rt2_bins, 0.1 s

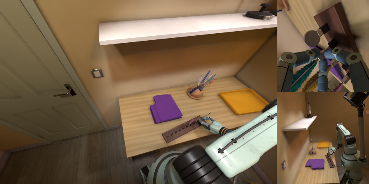R 177 -432 62, 84 4 -53, -30 86 -41, 10, tips 0 -14 145, 10 6 145, -11 7 145. Base. Camera 42 179 834, 60 -26 -76, -40 -92 0

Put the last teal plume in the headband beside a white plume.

0 123 128 134 129 126 129 255 128 128 128 128 128 128 128 128 128 128 128 128
